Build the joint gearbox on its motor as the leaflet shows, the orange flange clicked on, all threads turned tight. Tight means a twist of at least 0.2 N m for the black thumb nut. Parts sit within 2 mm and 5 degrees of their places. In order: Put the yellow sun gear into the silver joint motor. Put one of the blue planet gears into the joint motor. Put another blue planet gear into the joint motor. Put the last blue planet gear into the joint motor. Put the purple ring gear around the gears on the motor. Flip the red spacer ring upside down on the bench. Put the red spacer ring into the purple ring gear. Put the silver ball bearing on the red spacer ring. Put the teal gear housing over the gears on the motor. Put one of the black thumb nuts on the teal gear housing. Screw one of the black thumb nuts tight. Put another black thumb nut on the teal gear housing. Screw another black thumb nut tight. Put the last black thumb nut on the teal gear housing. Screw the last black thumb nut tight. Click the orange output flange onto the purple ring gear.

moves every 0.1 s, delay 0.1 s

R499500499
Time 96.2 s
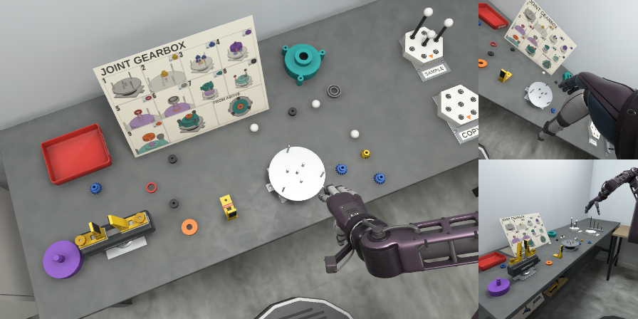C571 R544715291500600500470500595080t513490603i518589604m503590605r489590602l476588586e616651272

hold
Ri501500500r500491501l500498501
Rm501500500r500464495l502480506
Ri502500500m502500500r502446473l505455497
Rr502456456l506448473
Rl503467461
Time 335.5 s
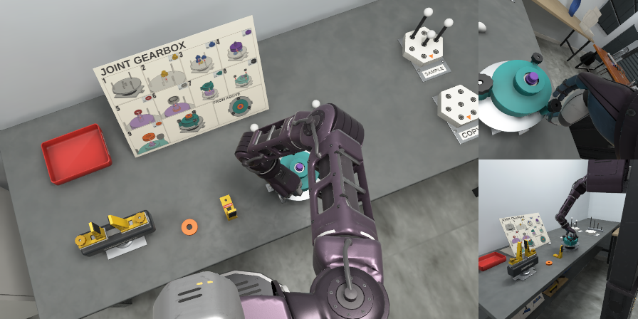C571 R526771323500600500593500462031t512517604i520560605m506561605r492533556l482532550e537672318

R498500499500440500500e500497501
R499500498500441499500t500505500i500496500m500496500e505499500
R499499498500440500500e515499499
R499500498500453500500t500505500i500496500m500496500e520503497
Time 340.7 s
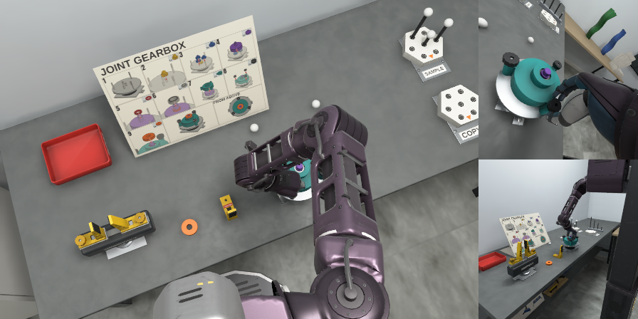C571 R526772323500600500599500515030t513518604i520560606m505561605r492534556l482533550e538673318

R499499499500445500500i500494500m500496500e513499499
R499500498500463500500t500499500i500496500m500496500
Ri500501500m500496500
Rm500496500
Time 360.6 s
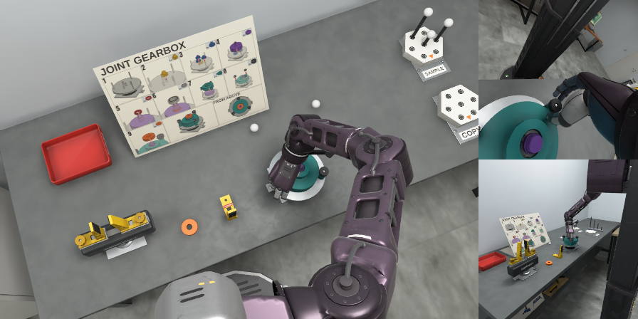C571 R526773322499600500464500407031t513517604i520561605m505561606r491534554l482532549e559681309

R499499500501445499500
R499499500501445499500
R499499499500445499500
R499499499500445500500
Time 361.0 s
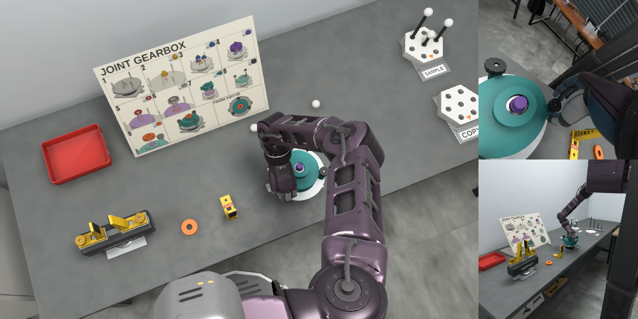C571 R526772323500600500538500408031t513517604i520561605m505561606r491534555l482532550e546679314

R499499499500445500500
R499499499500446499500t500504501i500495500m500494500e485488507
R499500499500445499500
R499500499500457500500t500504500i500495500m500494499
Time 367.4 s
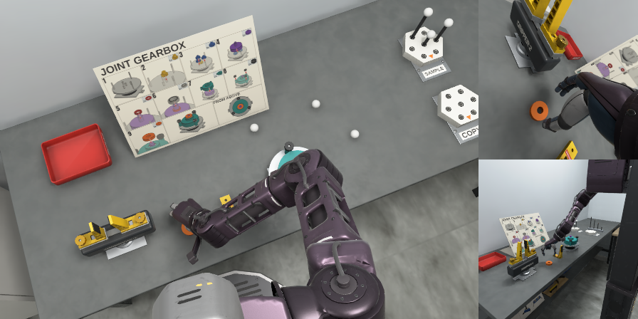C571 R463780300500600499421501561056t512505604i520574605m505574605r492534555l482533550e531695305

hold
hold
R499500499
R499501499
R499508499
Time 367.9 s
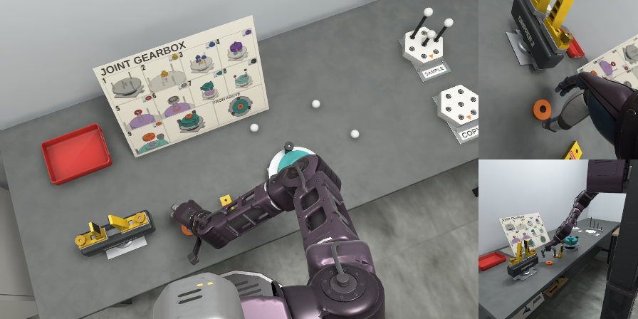C571 R463783299500600499421500561056t512505604i520574605m505574605r492534555l482533550e531696303

R498516499
R498520499
R499520499t500506500i500494500m500495500
R499517499501500500500e493508491
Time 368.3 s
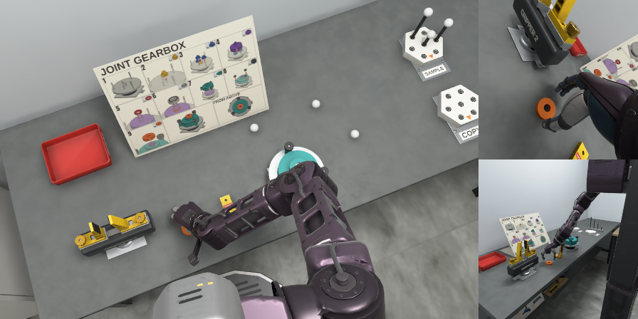C571 R462788299500600499421501561056t512505604i520574605m505574605r492534555l482533550e529699300

R499513499i500494500m500495500
R499507499t500505500i500495500m500495500
R499504499t500504500i500495500m500495500
Rt500504500i500495500m500495500
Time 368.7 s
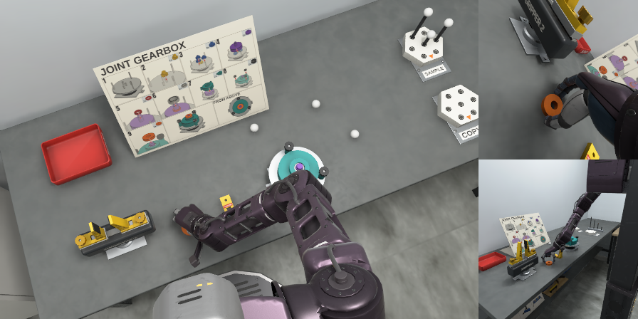C571 R462794299500600500421500561044t513511604i520567605m505568605r492534555l482533550e527702297

Rt500499500i500498500m500495500
Rt500501500m500499500
Rt501510499i499496500m500497499r500500499l500500499
Rt501519497i499492499m500494498r500500497l500500498
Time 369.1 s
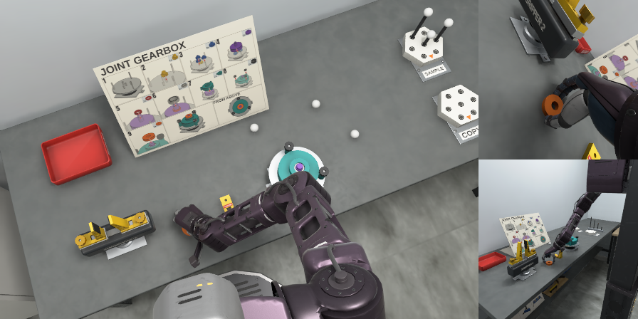C571 R462794299500600500421500561040t512511605i520564605m505564605r492534555l482533550e527702297

Rt501517497i499493499l501500498
Rt501517497i499491498m500491498l501500498
R500495500t501517497i499490498r500500498l501501498
R500485499r500500498l500500498
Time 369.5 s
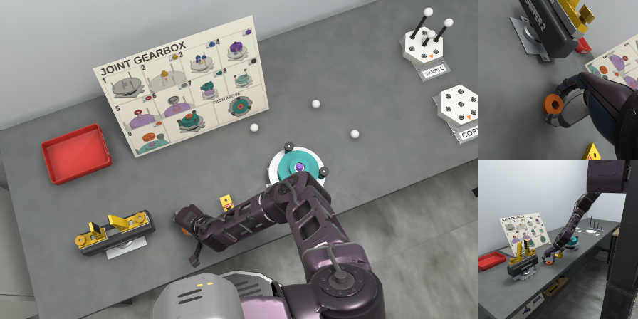C571 R462794299500600500421500561037t513514604i520563605m505564605r492534552l483533547e527702297

R500474500t501518496r500500498l500500498
R501466500t501519496r500500498l500500498e511481519
R504458502t501521495i499489498m500490497r500500498e514475523
R509453504t502523495i499488498m500488497r500500498l500501498e518471524
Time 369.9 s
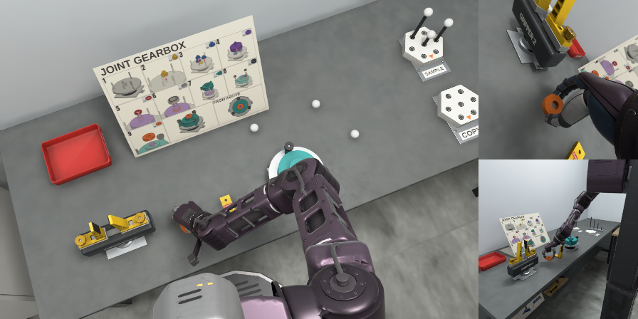C571 R463783299500600500421500561037t512514604i520563605m505564605r492534550l482533545e531698302

R516451507r499501498e524468523
R523454511e530467520
R531459514t502523494l500501499e536466516
R538466517e541467510
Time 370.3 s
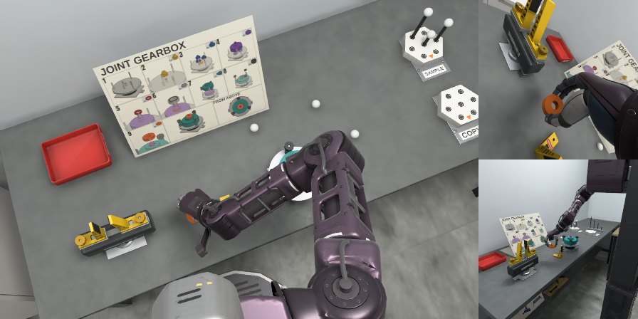C571 R470764303500600500421500561036t512514605i521562605m505564605r491535548l482534543e540685311

R543474520e545467504
R546482522r500501499e546470498
R548487523e546472493
R549493523t502520496i498490498m500490497r500501499e546479486
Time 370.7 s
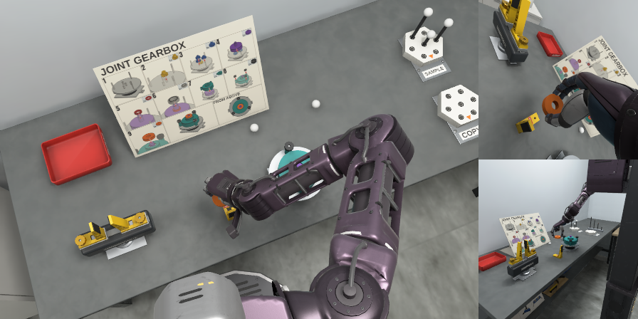C571 R488754312500600500421500561036t512514604i521563605m505564605r491535547l482535543e557672314

R549496524t502516497i498492498m500492497e545483480
R550499524t502517496i498491498m500491497e540484479
R550499524t502520496i498490498e533483481
R550500524t502522495i498489498m499489497e528483483
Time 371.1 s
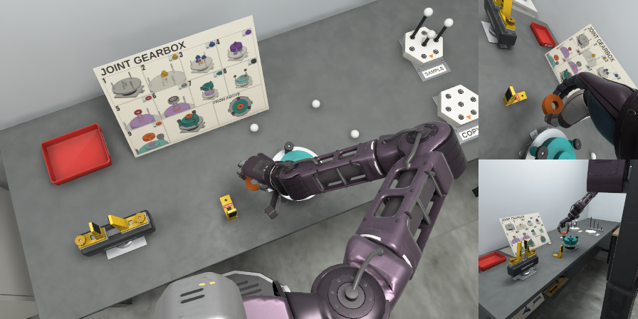C571 R508753322500600500420500561037t513514604i520563605m505564605r491536547l482535543e575665307

R548501523t502523495i498488498e523486484
R548504523e518490486
R543509520t501523494
R535515516
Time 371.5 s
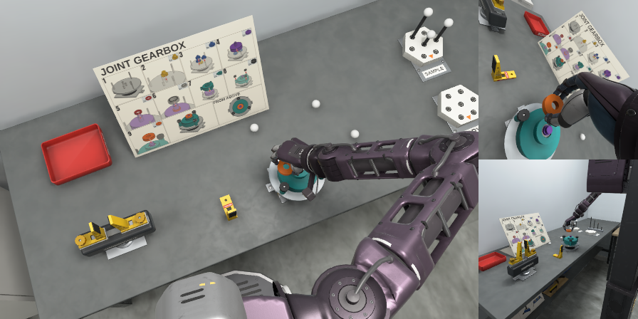C571 R528754332500600500420500561036t513514604i520563605m504563605r491536547l482535543e585659301

R523520511
R511522505
R502518501
R499509499
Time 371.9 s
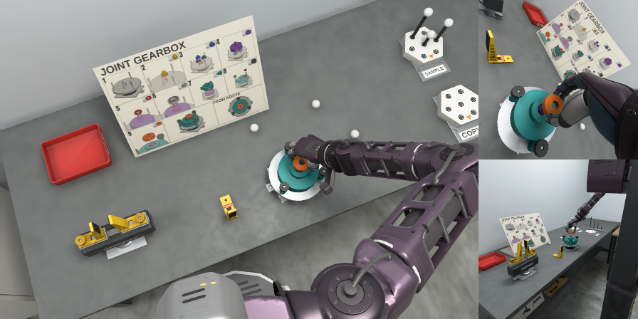C571 R536762336500600500420500561036t513514604i520563606m504564605r491536547l482535543e586663298

R499502499
Rt500523495i499488497m501489497
hold
hold
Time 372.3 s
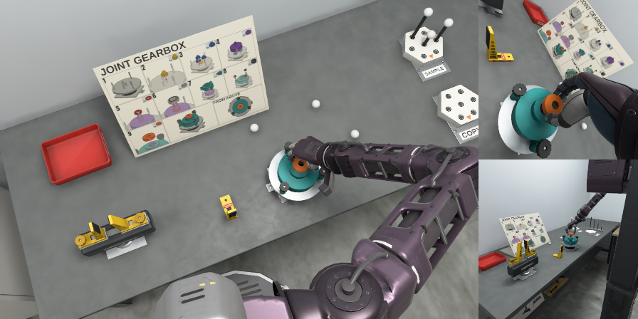C571 R536763336500600500421500561036t513514604i520563605m505564605r491536547l482535543e585666298

hold
R498499500
hold
R498499500
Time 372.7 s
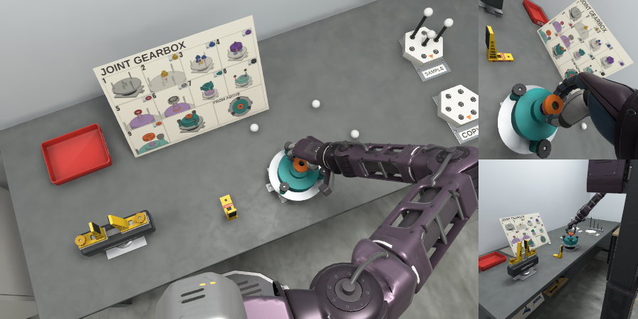C571 R536763336500600500421500561036t512514605i520562605m505564605r491536547l482535543e585666298

hold
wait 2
R499502499
R498504499499500501500
R498505499
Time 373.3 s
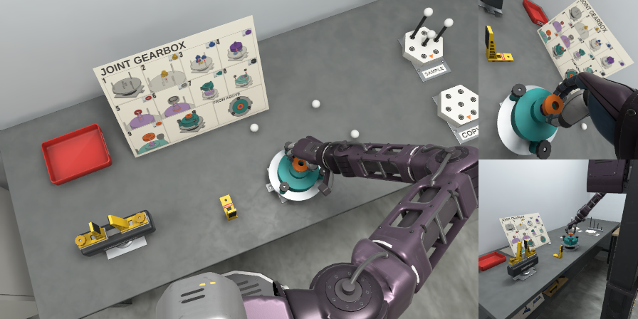C571 R536764336500600500421500561036t511514605i520562605m505564605r491536547l482535543e585666298

R498504499
R499503499
R499502500t503524494
R499501500
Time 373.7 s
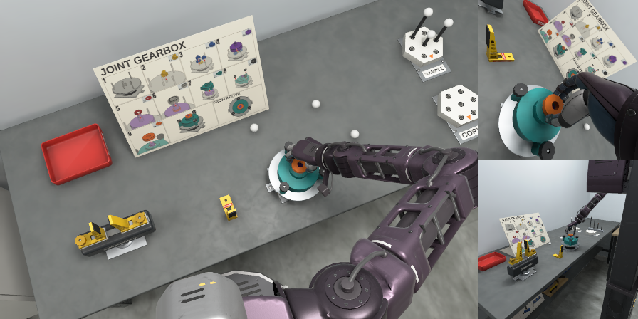C571 R535765336499600499421500561036t512514605i520562605m505564605r491536547l482535543e585668298

R499501500
R498501499
hold
R498501498
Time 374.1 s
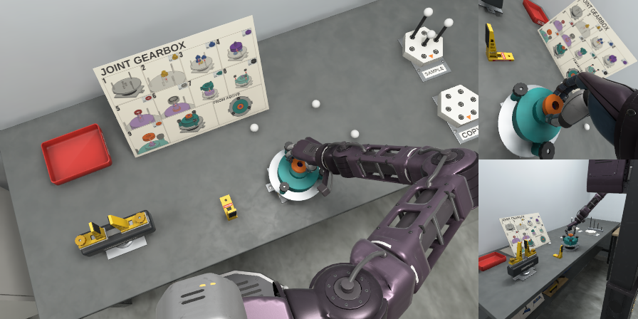C571 R535766336499600499421500561036t512514604i520562605m505564605r491536547l482535543e584668298

R499501497
R501501498
hold
R501500501
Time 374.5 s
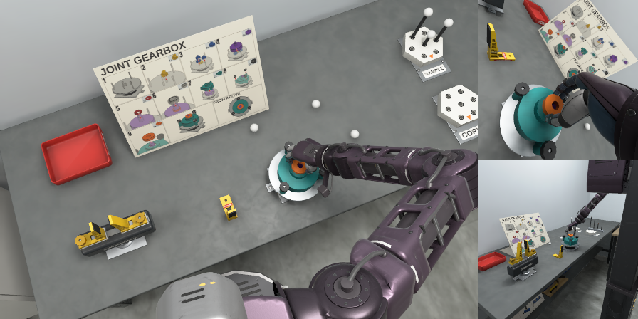C571 R536766335499600499421500561036t512514604i520563605m505564605r491536547l482535543e585669297

R500500501
R498501501
R498503500
R498502499
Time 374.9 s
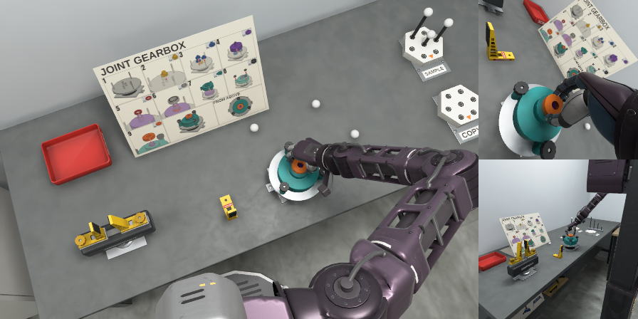C571 R536767336499600499421500561036t513514604i520563605m505564605r491536547l482535543e584669297

hold
hold
hold
R499501499t503527492i499487497m499487496
R499502499t504534488i498483496m499484495
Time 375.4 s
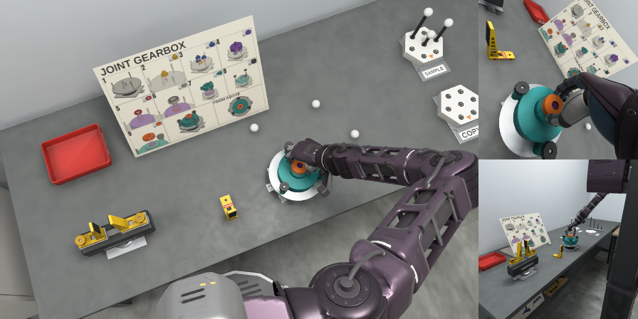C571 R536767336499600499421500561036t513514604i520563605m505564605r491536547l482535543e584670297

R499504500t504535487i498482495m499483494
R499505500t504536487i498480495m500481494
R499506500
R499507500m501482494
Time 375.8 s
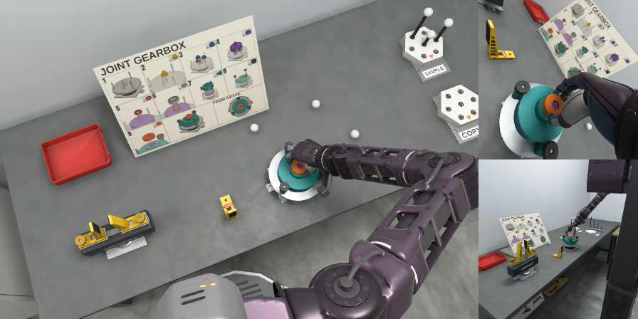C571 R536768336499600499421500561035t513515604i521562605m504563605r491536547l482535543e584671297

R499509499i497481495
R499510499
R499511499
R499512499
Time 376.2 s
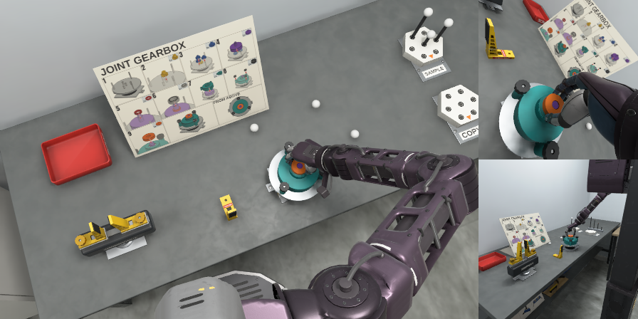C571 R536769336499600500421499561035t513514604i521561605m505562605r491536547l482535543e584672297

hold
R499510499
R499506499
R499502499
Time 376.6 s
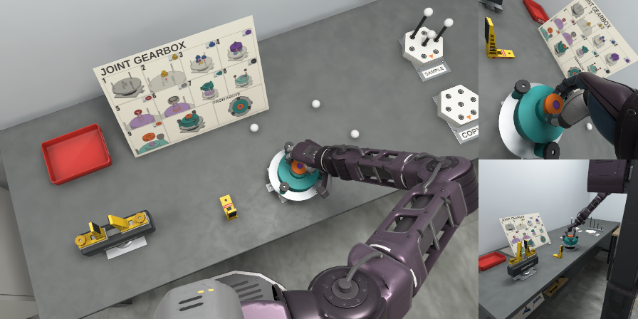C571 R535769336499600500421499561035t513514604i521561605m505562604r491536547l482535543e583672297

R499499499
R499496499
R499495499
R499495499t503534489i497484496m500484495
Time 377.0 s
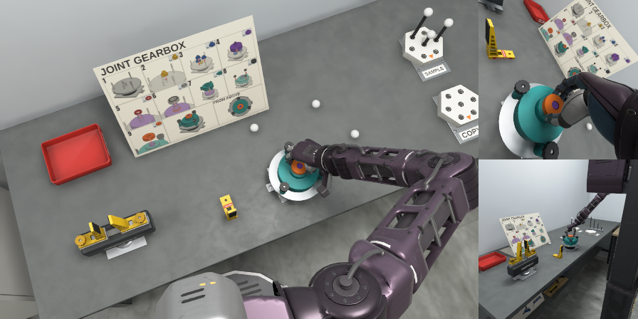C571 R536768336499600499421500561035t513514604i521561605m505562605r491536547l482535543e584671297

R499495499t503536488i497483495m500483494
Rt503537487i497482495m499482494
hold
hold
R499498499t501520496i498490498m501491497
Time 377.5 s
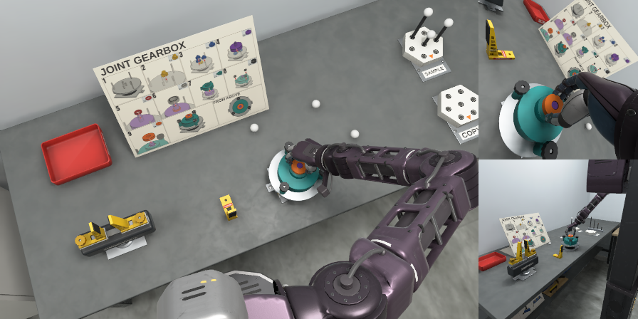C571 R536768336499600499421500561035t513514605i521562605m504562605r491536547l482535543e584670297

R499497499t501500500i500499500m501500500
R499488499t500498500i500502500m501502500
R499477499t500497500i500504500m500504500
R500468498t500491499i500510500m500510500r500500501l500500501
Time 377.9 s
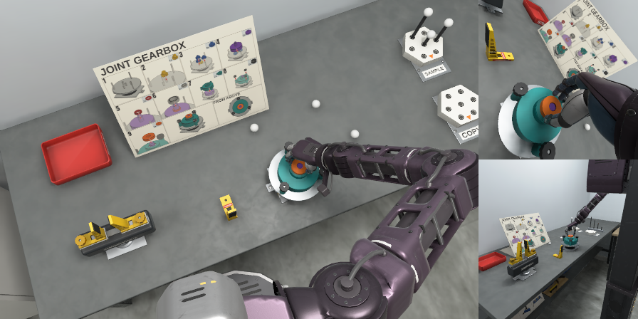C571 R535765336499600499421500561038t513512605i521562605m505564605r491536547l482535543e584669297

R500464497i499511500r500498505l500499504
R502459493t500494500r500499504
R504458489t500499500i499503500r500498504
R506463483r500500504l501498503
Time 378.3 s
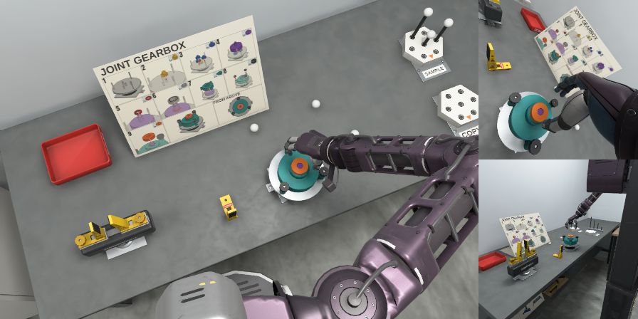C571 R536750334499600500421500561057t513504604i521574605m505573605r492534551l482534546e588656298

R508472478r500500504l501499503
R508484476m501500500l500500503
R507492478l500500501
R503497486r500500501l500500501
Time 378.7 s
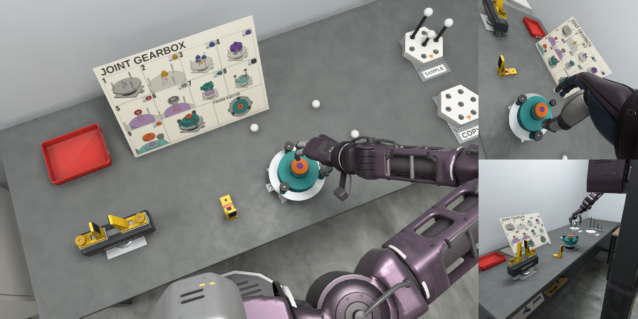C571 R540740326499600500421500561056t513505604i520574606m505573605r492534555l482533549e596647290

hold
hold
hold
hold
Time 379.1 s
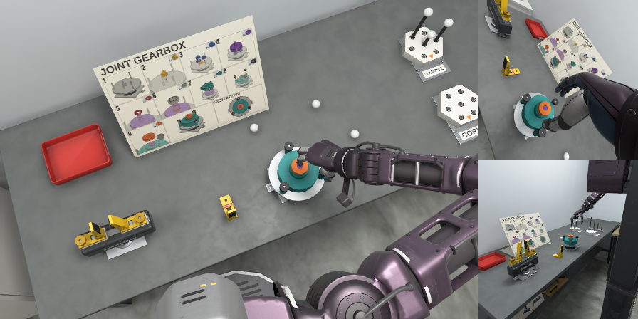C571 R540739324499600499421500561056t513505604i520574606m506573605r492534556l482533550e598647286

hold
hold
R500500499
hold
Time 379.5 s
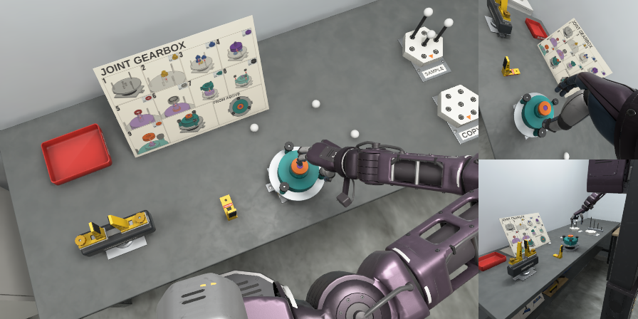C571 R540739324499600499421500561056t513505604i520574606m506573605r492534556l482533550e598647286

hold
hold
hold
hold
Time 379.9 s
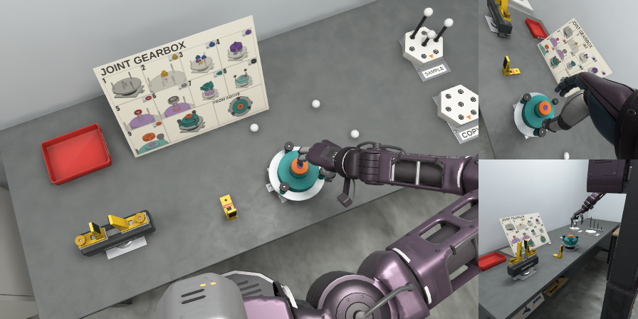C571 R540739324499600499421500561056t513505604i520574606m506573605r492534556l482533550e598647286

hold
hold
hold
hold
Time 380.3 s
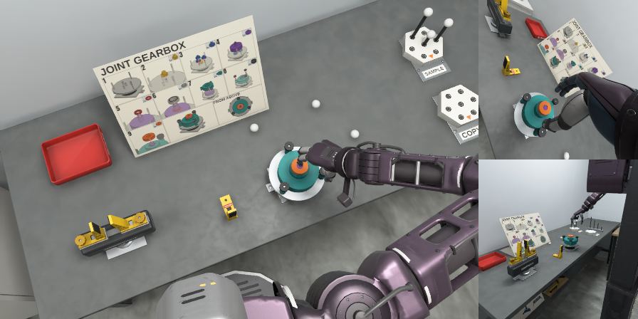C571 R540739324499600499421500561056t513505604i520574606m506573605r492534556l482533550e598647286

done
